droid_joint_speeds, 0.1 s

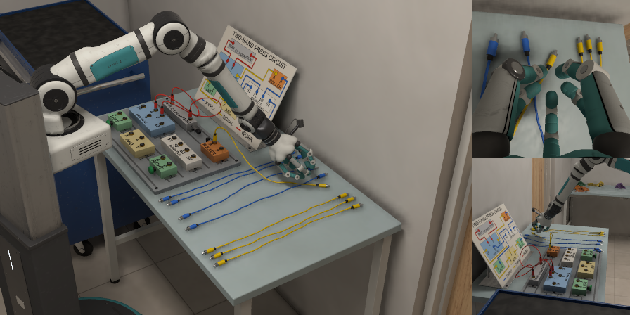R joints 26 63 84 62 -20 66, 698 -392 65, 44 -55 -71, -88 -43 -22, 29, tips 0 -22 147, 21 -7 147, 13 18 146, -13 19 146, -22 -7 147. Torso joints 793. Base. Camera -770 -1561 1346, 58 59 -55, 71 -70 0

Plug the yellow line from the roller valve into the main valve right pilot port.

[0.14, 0.24, -0.33, -0.38, 0.23, 0.05, 0.82, 0.000, 0.000, 0.000, 0.000, 0.000, 0.000, 0.000, 0.000, 0.000, 0.000, 0.000, 0.000, 0.000, 0.000, 0.000, -0.001, 0.000, 0.000, 0.00]
